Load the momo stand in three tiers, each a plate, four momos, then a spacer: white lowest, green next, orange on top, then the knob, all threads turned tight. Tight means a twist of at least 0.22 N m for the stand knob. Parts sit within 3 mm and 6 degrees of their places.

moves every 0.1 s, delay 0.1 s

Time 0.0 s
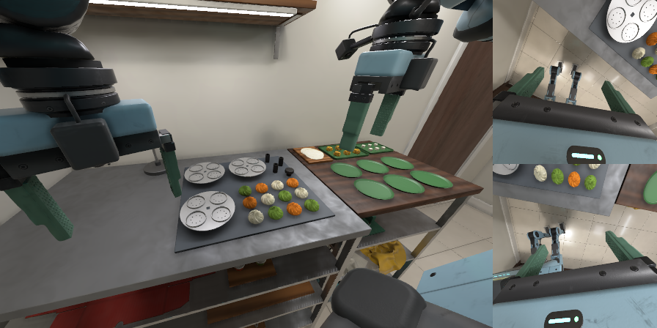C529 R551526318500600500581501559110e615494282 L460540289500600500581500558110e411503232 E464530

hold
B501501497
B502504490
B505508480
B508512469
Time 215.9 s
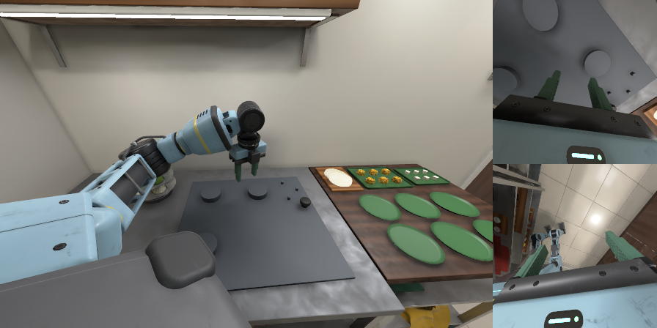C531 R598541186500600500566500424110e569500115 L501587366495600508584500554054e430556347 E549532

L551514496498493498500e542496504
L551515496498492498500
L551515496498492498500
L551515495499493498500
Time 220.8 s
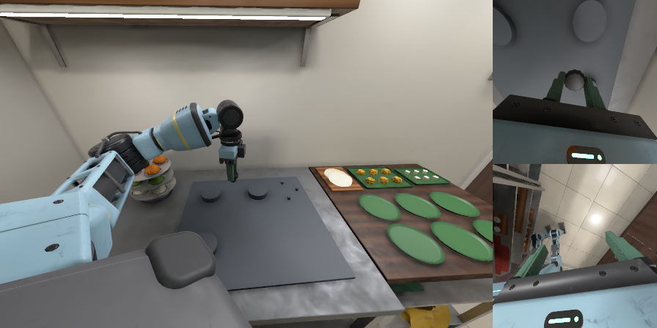C531 R598541186500600500566501424110e569500115 L484585368499600501517499599036e417551344 E549532

L446486505499488500500
L446486505499488500500
L446486505500488500500
L446485504500488500500
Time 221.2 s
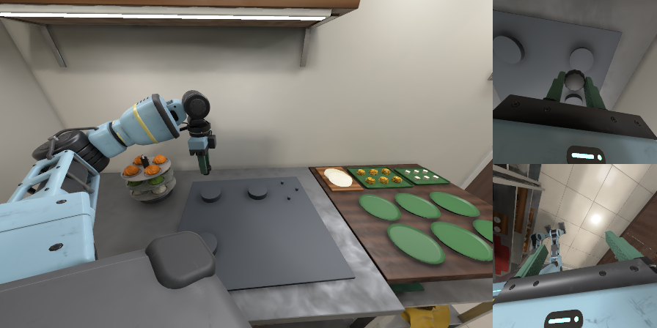C531 R598541186500600500566501424110e569500115 L460579370500600500499500600036e398546334 E549532

L447485504500488501500
L447486505500489501500e476495476
L447486505500489500500e478493475
L446486504500488500500e479483472
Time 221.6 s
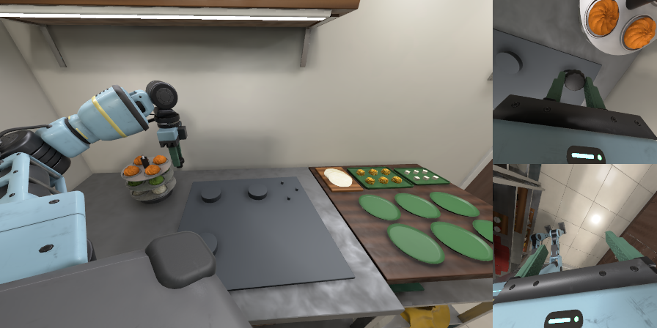C531 R598541186500600500566501424110e569500115 L437573373499600500482500598036e386542323 E549532

L446487504500488501500e482474471
L448486504500489500500e486469471
L452486504500489500500e491469474
L463489504501492500500e496474482
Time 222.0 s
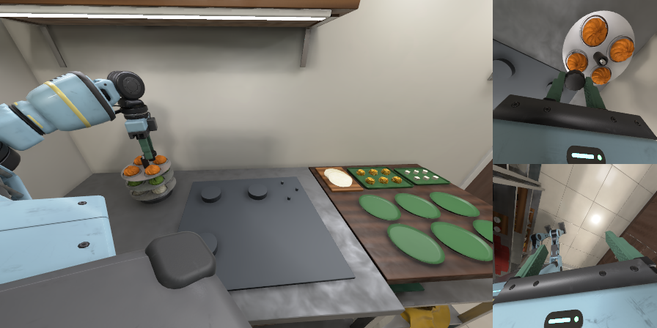C531 R598541186500600500566500424110e569500115 L413567374499600500465500594036e378532310 E549532

L476493503501495500500e499481488
L489497501e501489495
L497499500500499501500
hold
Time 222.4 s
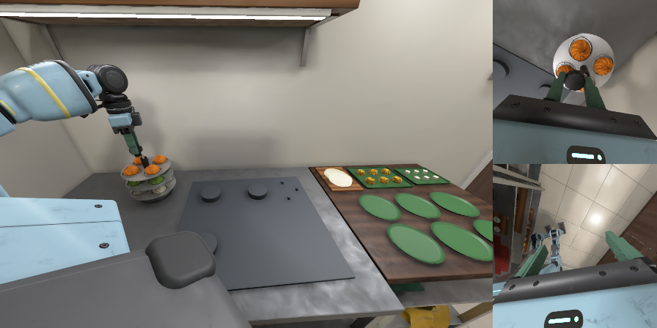C531 R598541186500600500566500424110e569500115 L404564375499600500458499591036e377523305 E549532

hold
L499501504500495500500
L498502509500489499500
L498503512499485499500
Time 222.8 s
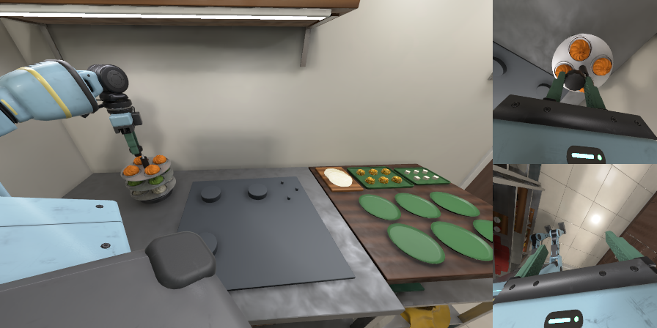C531 R598541186500600500566500424110e569500115 L404564376499600500453499588036e377523305 E549532

L498504513500484500500
L498505511500487501500
L499506508500491500500
L499507504500495500500
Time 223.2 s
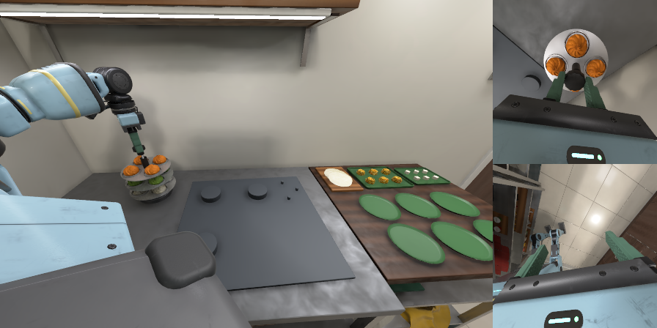C531 R598541186500600500566500424110e569500115 L403566381499600500436500577036e379523309 E549532

L499507501
L500506500
L500504500
L500502500
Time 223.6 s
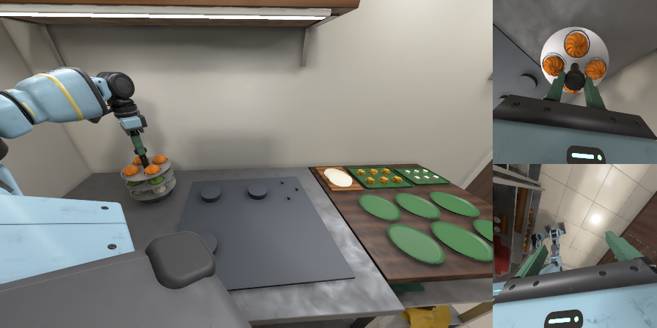C531 R598541186500600500566500424110e569500115 L403569382499600500434500575036e380524310 E549532

hold
hold
L500501500500524500500
L499501500500548500500
L499501500500558500500
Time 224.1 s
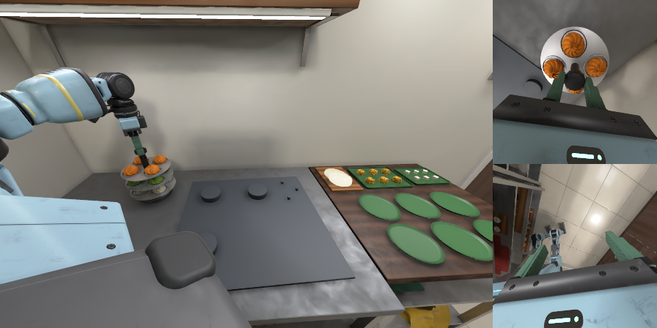C531 R598541186500600500566500424110e569500115 L403569382499600500454500589036e379524310 E549532

L500501500500559500500
L500501500500559500500
L500501500500558500500e499509503
L500501500500558500500
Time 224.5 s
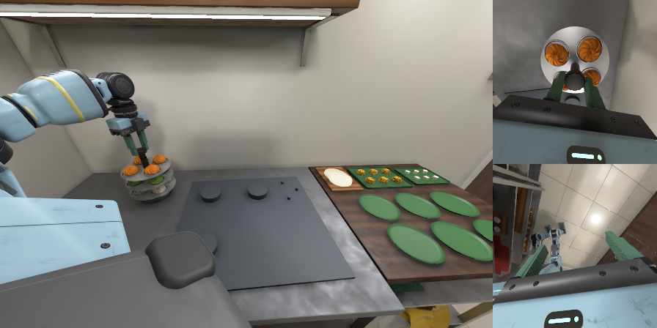C531 R598541186500600500566500424110e569500115 L403569382499600500538500592036e379526310 E549532

L500501500500559500500
L500501500500559500500
L500501500500558500500
L500501500499558500500
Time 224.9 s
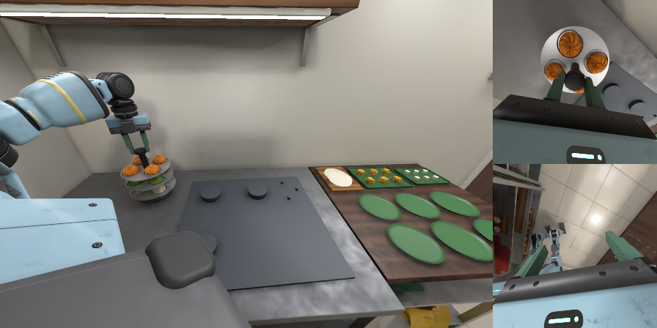C531 R598541186500600500566500425110e569500115 L403569382499600500595501530036e379529311 E549532

L500501500499559500500
L500501500500559500500
L500501500500558500500e499506501
L500501500500558500500
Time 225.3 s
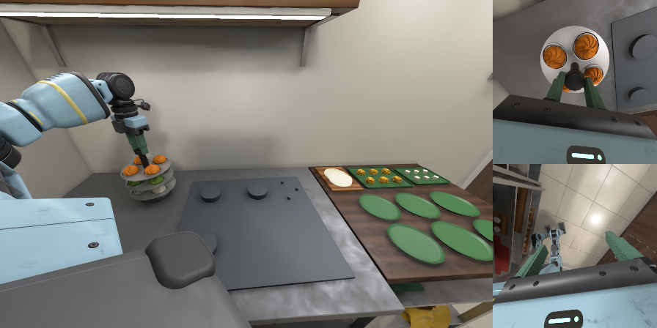C531 R598541186500600500566500424110e569500115 L403569382499600500584501446036e379530311 E549532

L500501499500559500500
L500501499500559500500
L500501499500559500500
L500501499500558500500
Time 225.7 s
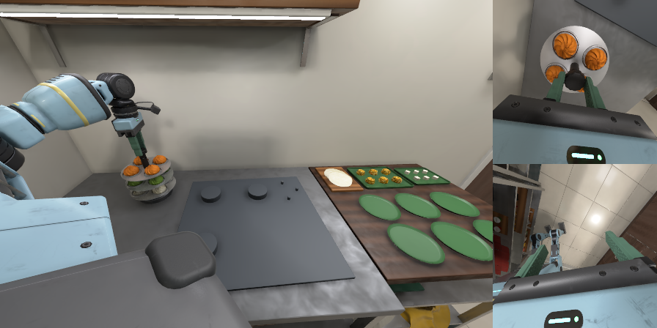C531 R598541186500600500566500424110e569500115 L403569382499600500513500401036e378532311 E549532

L500501499500558500500e499505500
L500501499500559500500
L500501499500559500500
L500501499500558500500
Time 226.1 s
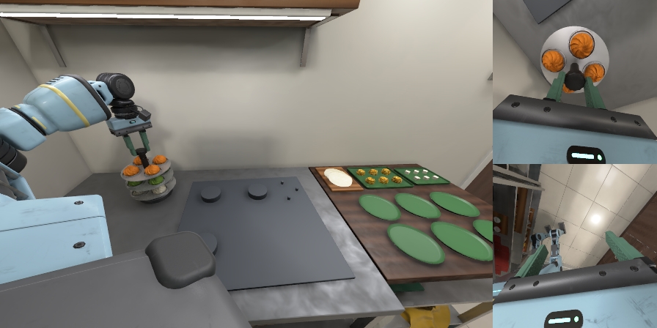C531 R598541186500600500566500424110e569500115 L403569382499600500432500427036e378534312 E549532

L499501499499556500500
L500501499499543500500
L500501499500528500511e500494498
L500501499500514500500
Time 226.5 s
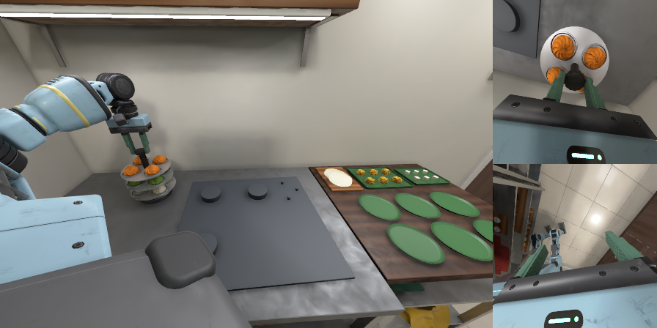C531 R598541186500600500566500424110e569500115 L403569382499600500401499489036e378534312 E549532

hold
hold
L500500500500496500500
L500500500500477500500
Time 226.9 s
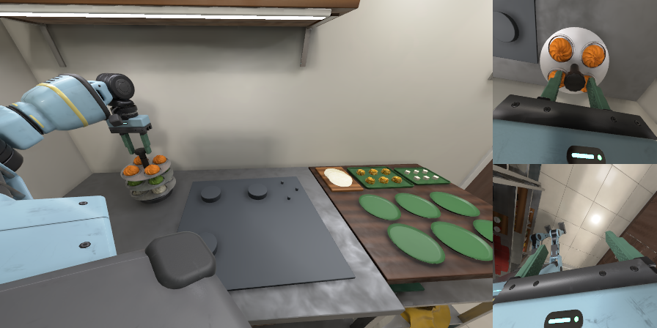C531 R598541186500600500566500425110e569500115 L403570382499600500400499496047e378532311 E549532

L500499500500456500500
L500499501500446500500
L501500501500445500500
L501500500500444500500
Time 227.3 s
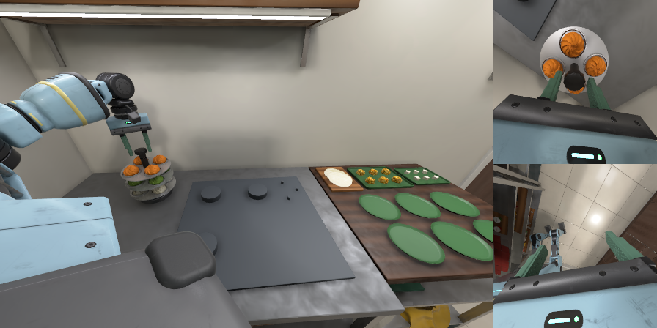C531 R598541186500600500566500424110e569500115 L403569382499600500422499437047e378531311 E549532

L500500500500445500500e500499500
L500500501500445500500
L500500501500444500500
L500500500500444500500
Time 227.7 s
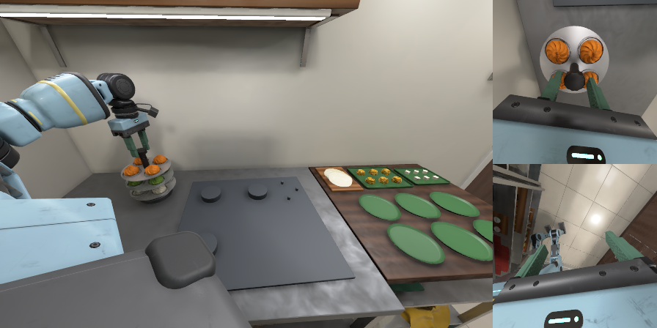C531 R598541186500600500566500424110e569500115 L403570382499600500493500400047e379530311 E549532

L500500500500444500500
L500500500500445500500
L499500501500445500500e501498501
L500500501500444500500
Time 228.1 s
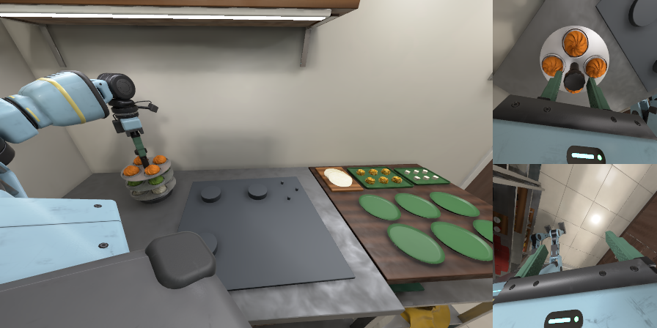C531 R598541186500600500566500424110e569500115 L403570382499600500569501428047e379527310 E549532

L500500500500444500500
L499500500500444500500
L499500500500445500500
L500500500500445500500
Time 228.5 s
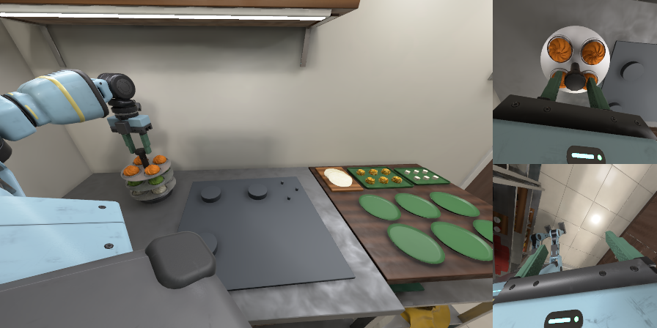C531 R598541186500600500566500424110e569500115 L403570382499600500600501503047e379526310 E549532

L500500500500444500500
L499500500500444500500e500496498
L500499499500444500500
L500500499500445500500
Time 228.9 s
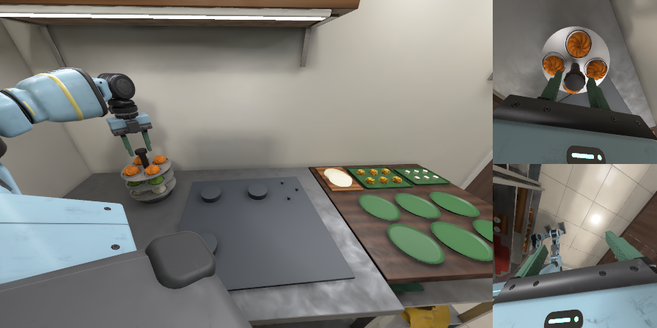C531 R598541186500600500566500424110e569500115 L403570382499600500565501576047e380523310 E549532

L500500500500445500500
L500500500500444500500
L500500500501444500500
L500500499500445500500
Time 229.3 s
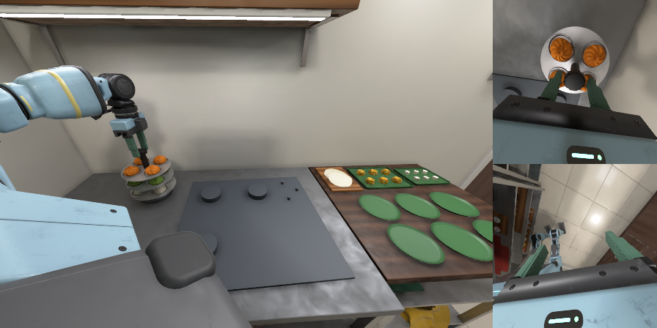C531 R598541186500600500566500424110e569500115 L403570382499600500488500599047e381519309 E549532

L500500499500448500500
L500500500500468500500
L500500500500489500500
L500500500500498500500
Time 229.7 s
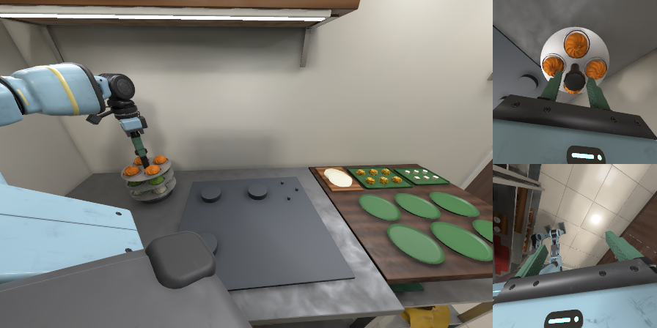C531 R598541186500600500566500424110e569500115 L403570382499600500434500575047e382516308 E549532

hold
hold
L500500500500501500460
L500500500500500500460
L500500500500500500460
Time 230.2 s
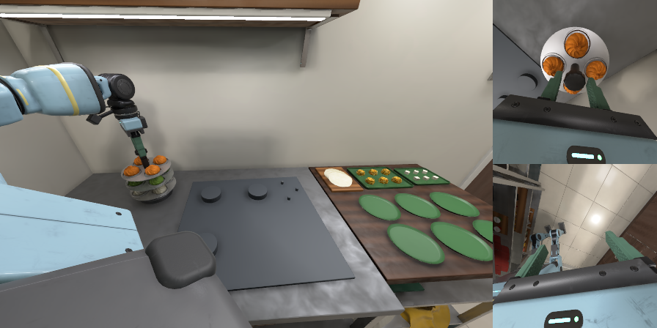C531 R598541186500600500566500424110e569500115 L403570382499600500434500575040e382515308 E549532

hold
L500500500500504500500
L500501500500524500500
L500501500500546500500
